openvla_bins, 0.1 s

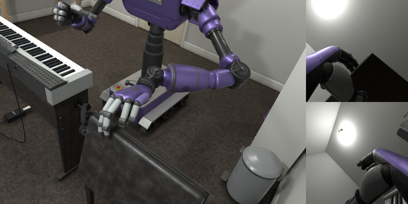R -405 -492 1369, 72 37 -58, -64 6 -76, 168, tips 26 -19 216, 37 182 218, 7 183 219, -22 184 213, -49 181 180. L -166 124 1031, -30 95 -11, 37 22 90, 92, tips 27 -27 218, 42 -146 219, 11 -145 220, -17 -70 115, -37 -68 104. Camera 1525, 12 -77 -63

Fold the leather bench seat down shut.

128 128 128 128 128 128 255 128 128 128 128 128 128 128 128 128 128 128 128 128 128 128 138 124 142 124 127 134 136 128 129 127 128 130 128 128 130 127 128 128 128 128 128 128
